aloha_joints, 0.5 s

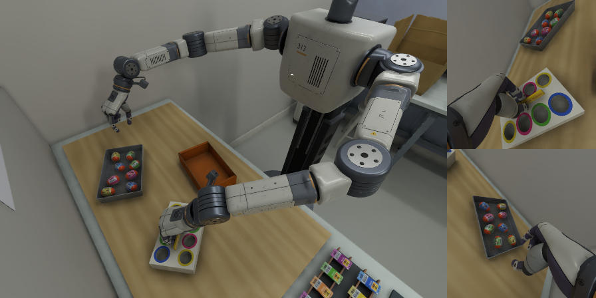R joints 71 49 -69 63 83 -53 -10, 707 -378 146, 0 0 -100, 94 33 0, 26, tips 15 19 125, 15 75 126, 6 44 74, -10 41 66, -22 39 60. L joints 78 21 -96 53 99 -38 -19, 725 91 71, 2 -2 -100, -71 70 -3, 1, tips 15 -36 125, 21 -51 126, 4 -53 125, -13 -52 122, -27 -53 109. Torso joints 734. Base. Camera 790 381 688, -43 -55 -71, -80 60 2
[1.361, 0.372, -1.670, 0.928, 1.726, -0.658, -0.327, 0.01, 0.015, -0.036, 0.125, 0.021, -0.051, 0.126, 0.004, -0.053, 0.125, -0.013, -0.052, 0.122, -0.027, -0.053, 0.109, 1.246, 0.857, -1.210, 1.091, 1.443, -0.934, -0.180, 0.27, 0.015, 0.019, 0.125, 0.015, 0.075, 0.126, 0.006, 0.044, 0.074, -0.010, 0.041, 0.066, -0.022, 0.039, 0.060, 0.734, 0.000, 0.000, 0.000]

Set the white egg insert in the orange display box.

[1.525, 0.440, -1.773, 1.166, 1.618, -0.671, 0.002, 0.00, 0.017, -0.054, 0.118, 0.020, -0.047, 0.123, 0.004, -0.051, 0.123, -0.012, -0.048, 0.121, -0.027, -0.050, 0.109, 1.249, 0.857, -1.210, 1.091, 1.443, -0.937, -0.180, 0.26, 0.015, 0.018, 0.125, 0.015, 0.075, 0.125, 0.006, 0.044, 0.074, -0.010, 0.041, 0.066, -0.021, 0.039, 0.060, 0.733, 0.000, 0.000, 0.000]
